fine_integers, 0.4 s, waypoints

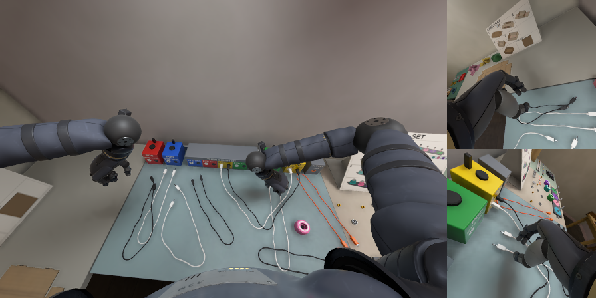R 398 -265 66, 5 -2 -100, -32 -95 1, 25, tips 15 27 124, 24 67 125, 7 67 125, -10 40 66, -22 39 59. L 421 301 244, 5 1 -100, 17 -99 0, 24, tips 15 -27 124, 23 -66 125, 6 -67 125, -10 -40 66, -21 -39 60. Base. Head -7 50. Camera 127 -8 679, 64 -8 -77, -12 -99 0
39819,-26455,6573,30859,-5007,825,2487,1518,2685,12427,2403,6671,12520,668,6673,12512,-999,4022,6645,-2169,3919,5949,42054,30079,24355,-31267,-2702,-839,2436,1501,-2722,12433,2347,-6635,12545,611,-6679,12544,-970,-4038,6618,-2145,-3921,5952,0,0,0,-1212,8715

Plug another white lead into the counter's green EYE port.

40175,-26398,5000,30906,-5025,847,2486,1515,2651,12417,2417,6728,12525,671,6668,12515,-1000,4019,6589,-2142,3922,5925,42063,29988,24398,-31388,-2745,-823,2456,1511,-2702,12436,2394,-6653,12536,634,-6661,12537,-1022,-4040,6622,-2107,-3846,5958,19,0,9,-1209,8715
